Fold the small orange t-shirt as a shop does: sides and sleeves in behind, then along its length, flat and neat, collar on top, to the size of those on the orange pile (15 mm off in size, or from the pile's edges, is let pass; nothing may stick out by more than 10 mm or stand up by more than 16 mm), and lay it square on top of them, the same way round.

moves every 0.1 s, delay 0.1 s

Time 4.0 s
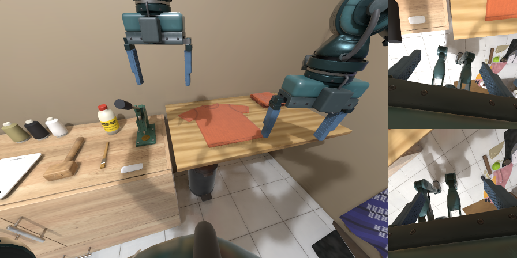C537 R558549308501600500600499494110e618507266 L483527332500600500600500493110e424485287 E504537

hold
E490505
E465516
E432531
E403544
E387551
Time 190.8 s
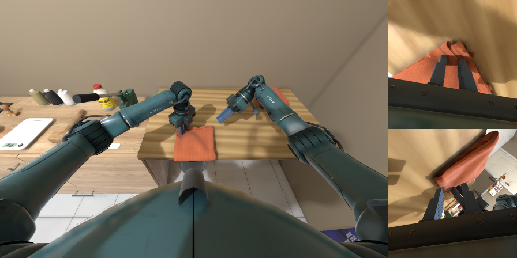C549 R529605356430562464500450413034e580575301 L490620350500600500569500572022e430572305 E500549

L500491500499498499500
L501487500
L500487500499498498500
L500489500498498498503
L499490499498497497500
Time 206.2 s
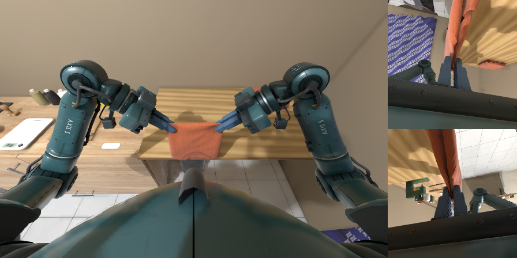C549 R518572314430571502500504400007e598588281 L487571313571571503500496600007e407588282 E500549

R500500496499500500500 L500500497499500500500
R500500494498500500500 L500500494498500500500
R500501492498500500500 L500500491498500500500
R500501489498500500500 L500501489498500500500
R500501488497500500500 L500501488497500500500
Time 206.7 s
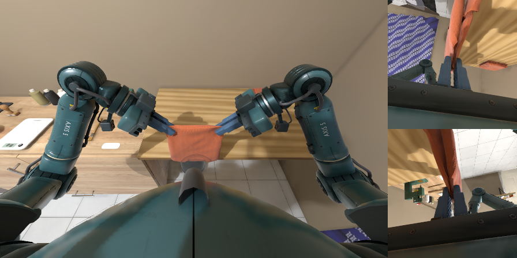C549 R518572311430571501500502400007e599588280 L487571310571571501500498600007e406588282 E500549

R500501487497500500500 L500501487497500500500
R500501487497499500500 L500502487497500500500e492497496
R500501489497499500500 L500502489497500500500e489495496
R500501490497500500500 L500501490497500500500e490495497
R500502492 L500501493e494497497
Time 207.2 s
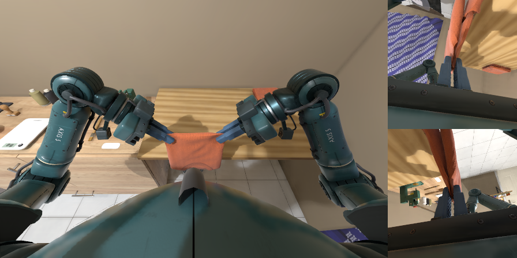C549 R518573305430571497501497400007e600589278 L487572303571571498500504600007e403588279 E500549

R500503495498500500500 L500502495498500500500
R500504497 L500504497
R500506499 L500506498
R500509499 L500509499
R500512499499500500500 L500512499499500500500
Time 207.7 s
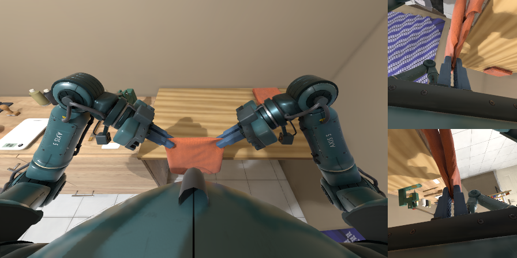C549 R518575303430571496501495400007e600590276 L487575301571571496499506600007e401588277 E500549

R501514499 L500514500
R501515500499500500500 L500515500
R500515500 L500516500
R500515500 L499516500
R500514500 L499514499499500500500
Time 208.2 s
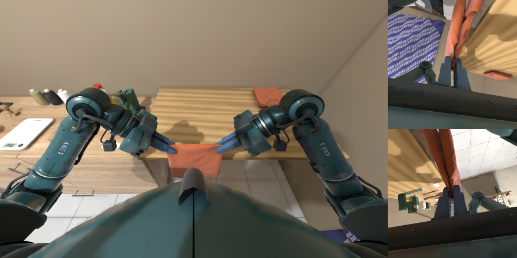C549 R518583302430571495501493400007e602593270 L487583301571570496499506600007e400591272 E500549

R500512500 L500511499
R500509500 L500508500
R500505499 L500506500
R500502499 L500503500
hold
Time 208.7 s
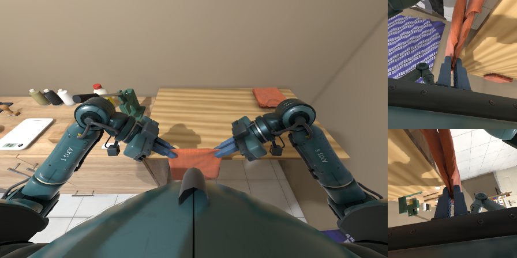C549 R518588302429571495501493400007e603595266 L487587301571570495499507600007e399593268 E500549

hold
hold
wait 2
R500501501 L500500501
R500501503499500500500 L500501503
R500502505 L500502505499500500500
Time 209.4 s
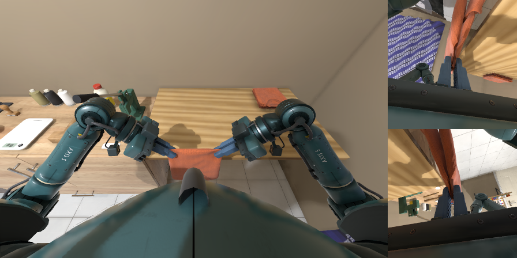C549 R518588302430571495501493400007e603595266 L487587301571570496499507600007e399593268 E500549

R500503507 L500503506
R500503508499500500500 L500503508499500500500
R500503509 L500503510499500500500
R500504511499500500500e494503504 L500503511
R500503511498500500500 L500503511498500500500
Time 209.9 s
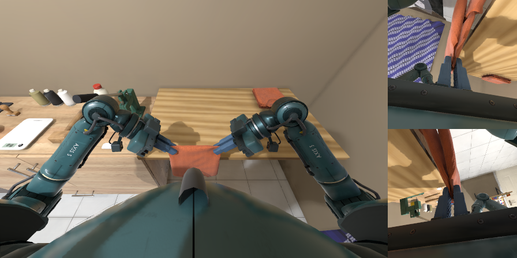C549 R518590307430571494501492400007e602595267 L487589306571570495499508600007e400593269 E500549

R500502511 L500503511
R500502511499501500500 L500502510498500500500
R500501511498501500500 L499501510498500500500
R500501512497500500500 L499500511498500500500
R500501513497500500500 L500500513497500500500
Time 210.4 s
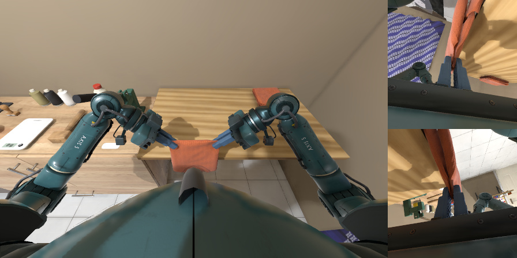C549 R518591313429570492500489401007e599595271 L486590312571570492499512599007e401592272 E500549

R500500513496500500500 L501500513496500500500
R500500513495500500500 L500500513495500500500
R500501513495500500500 L499500513495500500500
R500501513495500500500 L500500513495500500500e509499509
R500500513496500500500 L500500513495500500500
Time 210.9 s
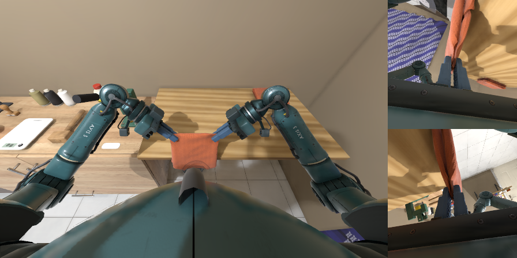C549 R518591320429569486501481402007e596593276 L486590319571569486500520598007e404591277 E500549

R500501513496500500500 L500501513496500500500
R500502512495500500500 L500502512496499500500
R501502512495501500500 L500503512495499500500
R500503512495501500500 L500503512494500500500
R500504512494500500500 L500503512494500500500
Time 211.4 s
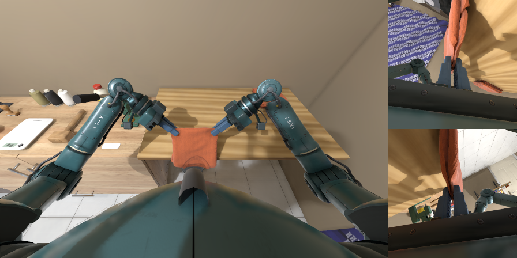C549 R518592327429568480500472404007e593591281 L487591326571568481499528596007e408590282 E500549

R500505512494500500500 L500504512495500500500
R500505511495500500500 L500505511495500500500
R500505510495500499500 L500505510495500500500
R500505510495500499500 L499505510495500500500
R500506511495500500500 L499506510495500500500
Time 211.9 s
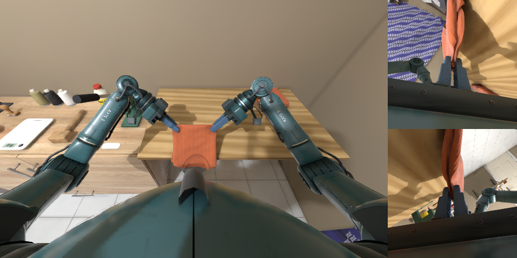C549 R518595333430566473500462407007e589589286 L487594332571565474500538593007e412588287 E500549

R500506510496500500500e499493508 L500506510495500500500
R501507510496500500500e501492508 L500506510495500501500
R501507510495501500500 L500506510496500501500
R500507509495501500500 L500507510496499500500
R500507509496500500500 L500508509495499500500
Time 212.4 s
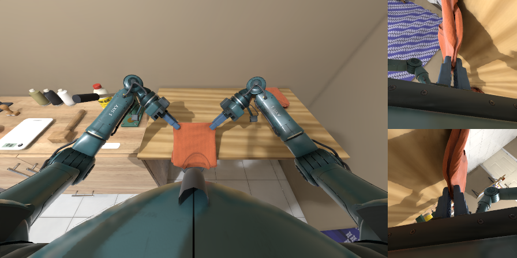C549 R518598338429563468500454411007e587586290 L487597337571563468500545589007e416586291 E500549

R500508509496500500500 L500507509495500500500
R500508509496500500500 L500507508496500500500
R500509508496500499500 L499509508496500500500
R500509507496500499500 L499509508497500500500
R500509507496500500500 L500508507497500500500
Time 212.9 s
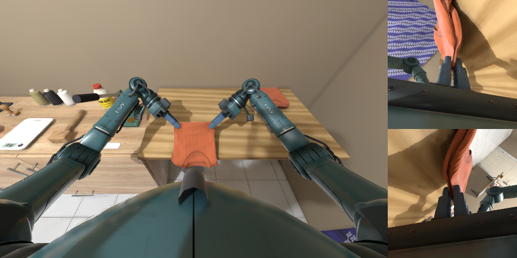C549 R518602343430561463500448415007e583584294 L486602342571560463500553585007e420584294 E500549

R501510508497500500500 L500510507497500500500
R500511508497500500500 L500511508497500500500
R500512508497500500500 L500512508497500500500
R500512507 L500512507497500500500
R500510505498500499500 L500510505
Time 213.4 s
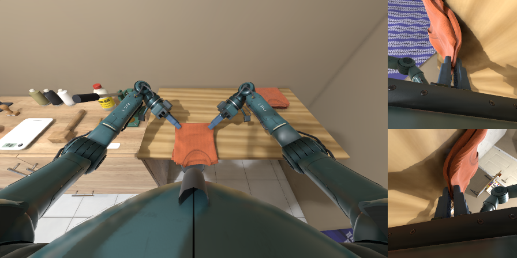C549 R518608347429558459501443418007e578582297 L486607346571558460500557582007e424582297 E500549

R501507504 L500506504499500501500
hold
hold
hold
hold
R500503501 L500503501
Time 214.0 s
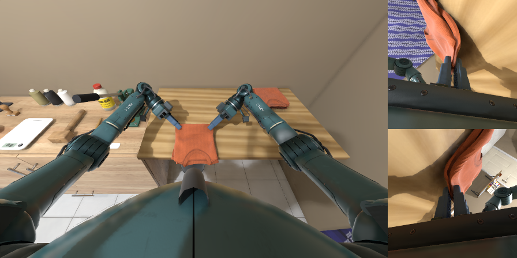C549 R518610349430558458500442419007e576581299 L486610348571558459499558581007e426581298 E500549

R500505501 L500506502
R500507502 L500508502
R500509502 L500509502
R500509502 L500509502
R501507502 L500507502
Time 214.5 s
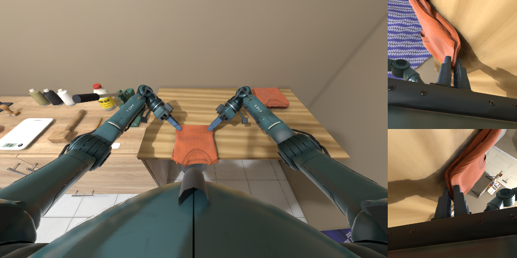C549 R518614349430558458500442419007e575580299 L486613348571558459499559581007e427581299 E500549

hold
hold
hold
hold
R500500500500500500505 L499500500499500499505
R500499499500500500510 L499499499499500499510
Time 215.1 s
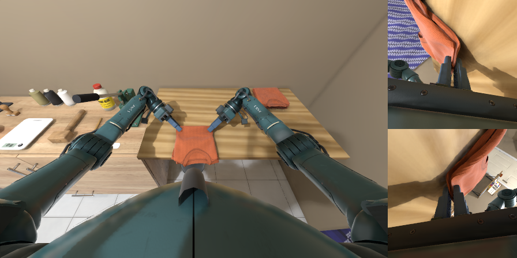C549 R518615350430558458500442419008e574580300 L486615349571558459500558581007e428581299 E500549

R500499498 L500499499500500500500
R500499498500500501507 L500499498500500500506
R500499498 L500499498
R500499498500500500504 L500499498500500500505
L500499498
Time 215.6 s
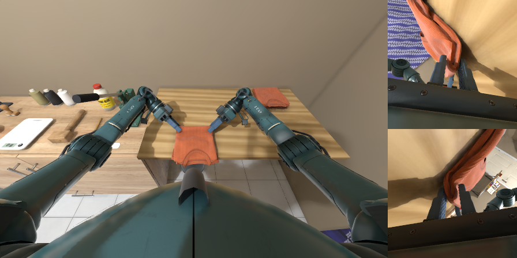C549 R518615349429557458501442419028e575581299 L486614348571557459500559581027e427581299 E500549

R501500499499500500503 L500499499500500500503
R502500500 L499500500
R502499501500500500500 L498500501
R502499502 L497499502
R503500503500500500503 L497499503500500500503
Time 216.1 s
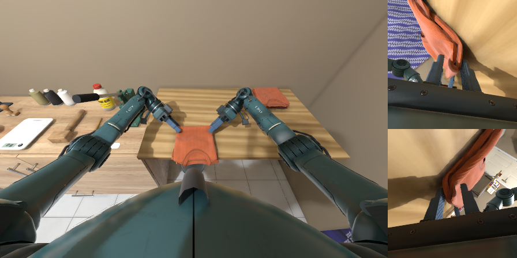C549 R519614349429557458501441419031e576581299 L486614348571557459500559581031e427581298 E500549

R504500504 L497500504
R504500504 L496500504
R504499504 L495499504
R505499504500500500503 L495498504500500500503
R506498504 L494498504
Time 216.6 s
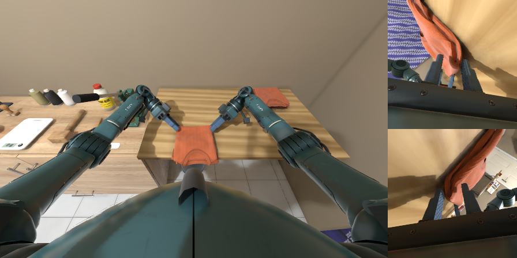C549 R521614351429557458501441419037e575579300 L483614350571557459500559581037e427579300 E500549

R507497504 L494498504
R507496504 L493497503
R507496502501500499503 L493495502501500500503
R508494500503500499500 L492493500503500500500
R508491498505500500500 L492491499505500500500
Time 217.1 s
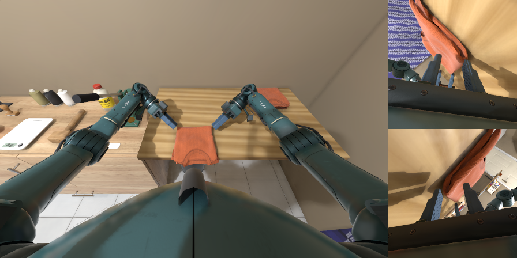C549 R525612353430558459500442419040e576577301 L480612352571557459500558581040e426577301 E500549

R508487497508500501500 L491488497508500500500
R508486497510500500500 L492486496509500500500
R507488497508500500500 L494488496508500500500
R504491498506500500503 L496492497506500500503e492505493
R502496499 L497496499504500500500e497504496
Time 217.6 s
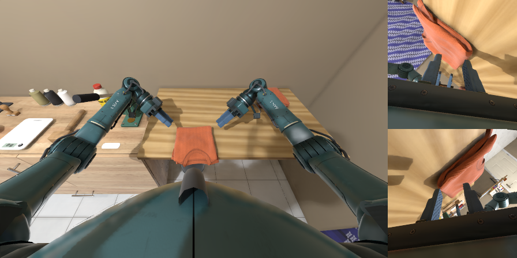C549 R529606351430563467500454411040e585579297 L476605350571563468499546589040e418580296 E500549

hold
hold
hold
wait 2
R500500498502499499497 L500501498501501501497
R501500495503498498495 L499501496502501503495
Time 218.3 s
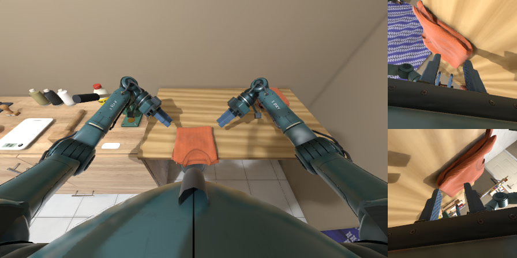C549 R529605351430564469500456410043e586580296 L475605350571564469500544590043e417581295 E500549

R502501491505498495500 L498502492504502506500
R502502489506497492497 L497502488507503508497
R502503485508496491500 L497503485508504509500
R503503483509496489496e511505489 L496504484509504511496
R504504482510496488500 L496505482510504512500
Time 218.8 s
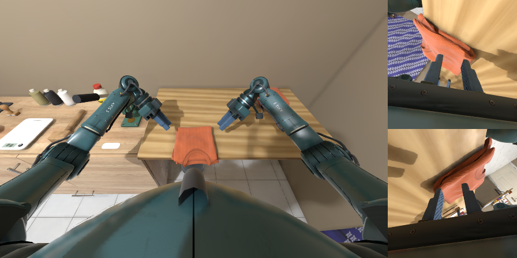C549 R530606346439574473501466406035e591581292 L474606345562574473499535594035e413582292 E500549

R503504481510496488496 L496504481510504513496
R502505480509497487500 L497505480509503513500
R503505481509497487497 L497505481509503513497
R502505482508498488500 L497505482508502512500e489497495
R501505483507498490500 L498506484507501511500
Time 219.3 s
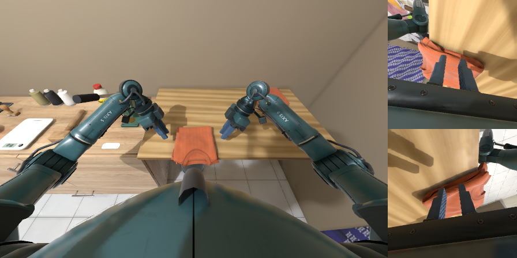C549 R532609336460590485500484401024e597582287 L472609334540590485499516599024e406583287 E500549

R500506484505499491500 L500507485505501510500
R500507484504499491495 L501508484504501509495e496497499
R499509484504499491500 L501509484504501509500e496497499
R499510483505499491500e503499498 L501510484504501509500e498499499
R499511484504499491500e502499499 L501512485504501509500e499498501
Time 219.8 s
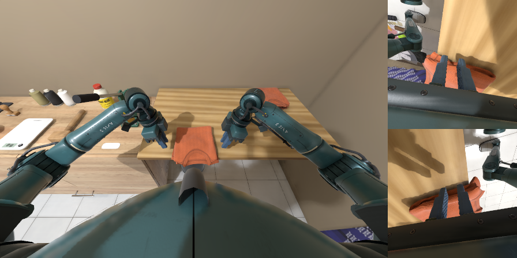C549 R532613327478597494500494400019e599583285 L472613326522597495499506600019e403581286 E500549

R499511486503500492497 L501512487503500508497e498495503
R498510490502500494500 L501510490502500506500e499497503
R499509493501500496500 L501509493502500504500
R500508497 L501508497501500503500
R500507499500500498500 L501508499
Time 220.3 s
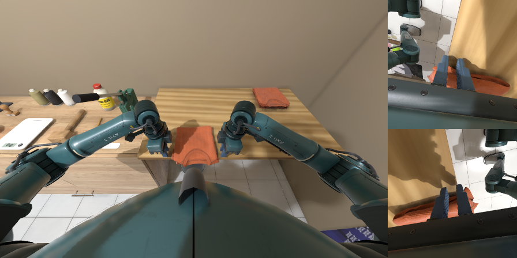C549 R531618320491600500500500400016e599584284 L473618319509600500499500600016e402580286 E500549

R499507500 L501508500
R499506500 L500507500500500501500
R500505500 L500505500
R500503500 L501503500
hold
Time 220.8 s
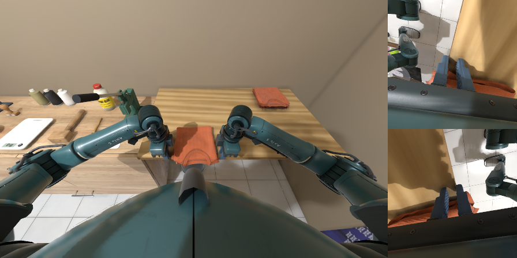C549 R531621320493600500500500400016e599585284 L473622319507600500499500600016e403581286 E500549

hold
hold
R499502500 L501500500
R498501500 L502500500
R496501500500500500500 L503500500
R495501500 L504500500
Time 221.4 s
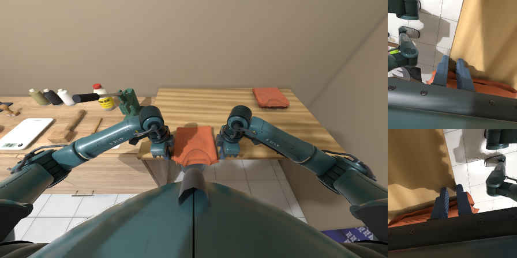C549 R531621320493600500500500400016e598585284 L474622319507600500499500600016e404581286 E500549

R493501500 L505500500
R492501500 L506500500
R491501500 L507501501
R491501500 L507501501
R492501500 L506500500
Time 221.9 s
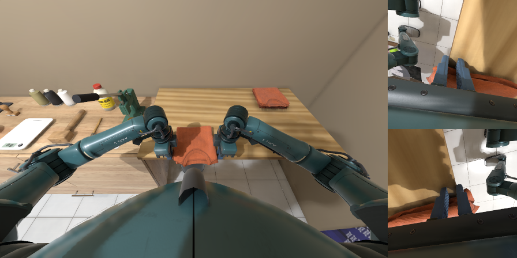C549 R528621320493600500500500400016e596585285 L477622319507600500499500600016e406582288 E500549

R493501500 L505500500
R495501500 L504501500
R497501500 L503501500
hold
hold
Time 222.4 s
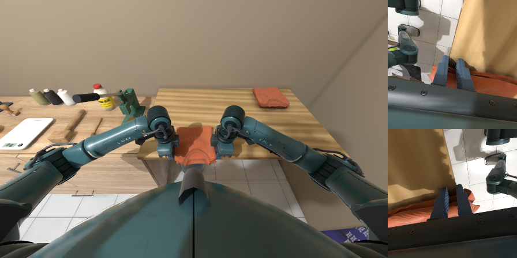C549 R526621320493600500500500400016e594586286 L479622319507600500499500600016e408582289 E500549

hold
R500498500 L500498501
R502496501500500502503 L498496501500500498503
R504493502500500503500 L496493501500500497503
R504491502500500503500 L496491501500500497500
R501488503500500504500 L498489503500500496500
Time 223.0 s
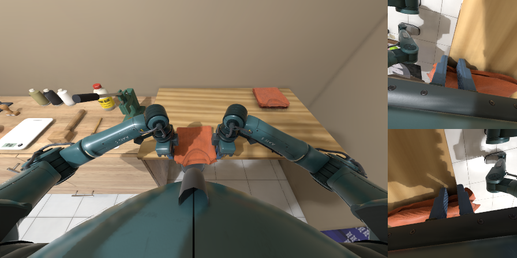C549 R527620320491600500500500400019e596585286 L478620319509600500499500600019e407582288 E500549

R500487504500500505505 L500487504500500495504
R499487505500500506500 L502487505500500494500
R498487506500500507500 L502487506500500493503
R498489506500500506500 L502489506499500493500
R497492506500500506504 L503492506500500494500
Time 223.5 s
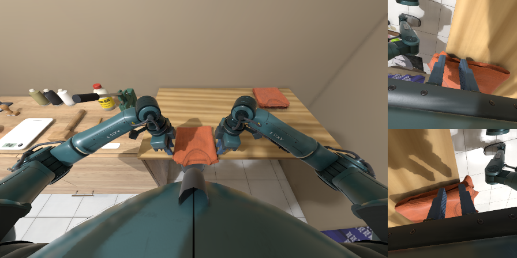C549 R527613322481598500500500400024e598583285 L478614321519598500499500600026e404580288 E500549

R495496506500500505500 L505496506500500496500
R493499505500500504500 L507499505500500496503
R490500505500500503500 L510501505500500497500
R489501505500500502500 L511502505500500498500
R490501505500500502500 L510501505500500498500
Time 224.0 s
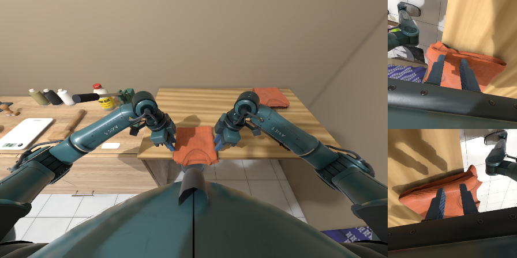C549 R523611325473596500500500400028e597583286 L482612324527596500499500600029e405580288 E500549

R492502503500500501503 L508502503
R494506502 L506505502
R497509502 L504509502
R498511501 L502511501
R499512500 L501512501
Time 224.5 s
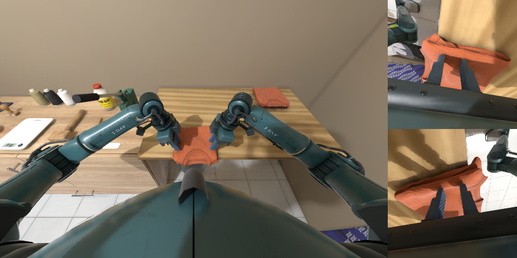C549 R520613327471596500500500400028e594584287 L486614326529596500499500600029e408581289 E500549

R500510500 L501510500
R500507501500500500497 L501508500
R500506500 L500506500
R500506499 L500505500
R500505500 L499504500
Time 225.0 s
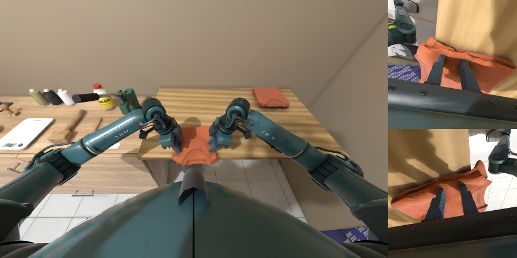C549 R519618328471596500500500400028e594586286 L486619326529596500499500600029e408583288 E500549

R500503500 L500504500
R500502500
R500502500500500500503
hold
hold
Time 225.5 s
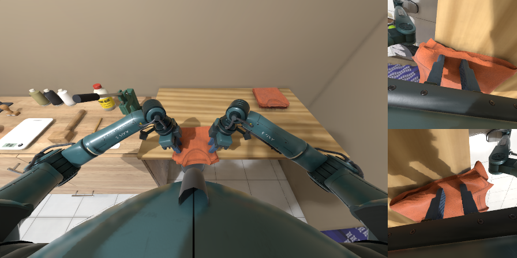C549 R519619328471596500501500400031e594586286 L486620327529596500499500600029e408583288 E500549

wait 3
R500502499 L500502499
R500502498 L500502498
R501502496 L499503496
R501502495500500500497 L500503495
R500502494 L500502495
R500502495 L500502494
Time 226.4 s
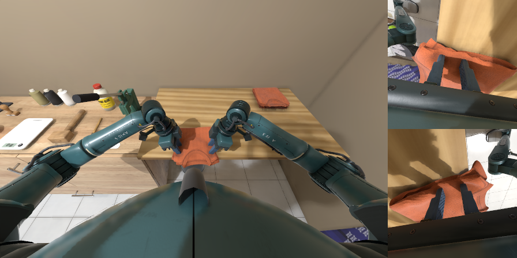C549 R519619326471596500501501400028e595586285 L486620326529596501499500600029e407583288 E500549

R500502496 L500503495
R500502496 L499503497
L499502498
R501502499499500500503
hold
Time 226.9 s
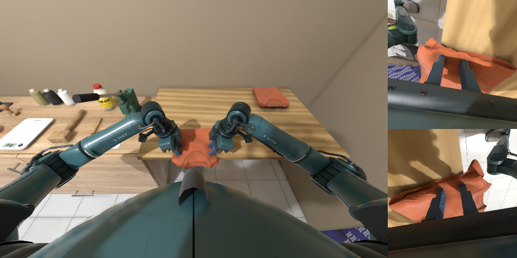C549 R519619324471596501501501400028e596587284 L486619324529596501499500600029e407584287 E500549

hold
R500502500
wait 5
R500498500 L500499499
R501494500 L499495499
R501490500e498499501 L499490500
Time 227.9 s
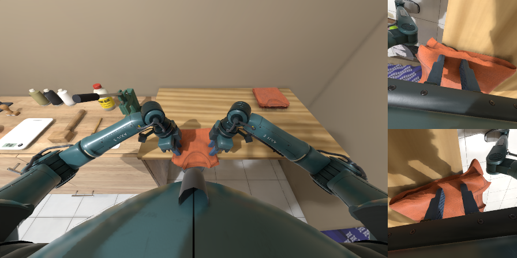C549 R519618324471596500501500400031e596586284 L486619323529596500499500600029e407584287 E500549

R501486500500500500497 L499486500
R500485500 L499485500e501498502
R501487500500500500503 L499487500500500499503
R503490500501500501500 L498490499501501499500
R504493499503500502507 L496493499503500499503
